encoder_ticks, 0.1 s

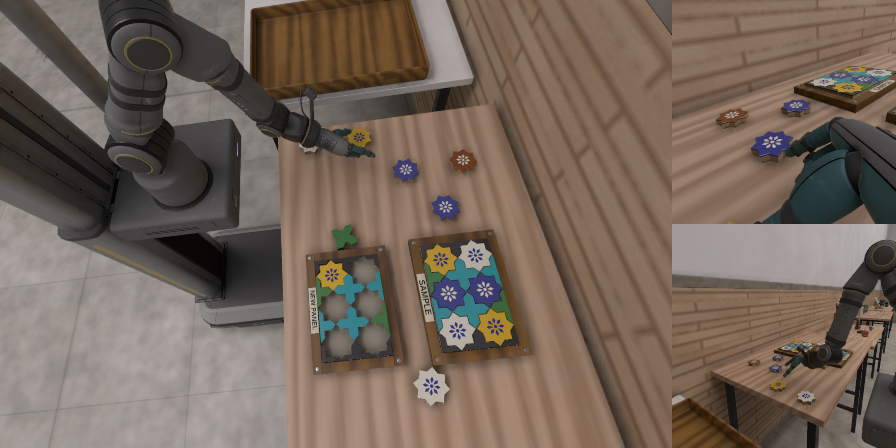R joints 8 26 24 140 37 -51 43, 494 60 911, 66 40 -63, 52 -86 0, 56, tips 12 -8 104, 13 86 105, 6 37 62. Torso joints 561. Base. Camera 445 -450 1586, -4 41 -91, 99 -9 -8
2141,2342,2319,3637,2471,1468,2533,56,12,-8,104,13,86,105,6,37,62,561,0,0,2048

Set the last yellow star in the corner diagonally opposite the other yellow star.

2130,2404,2344,3613,2398,1445,2535,56,12,-8,104,13,85,105,6,37,62,561,0,0,2048
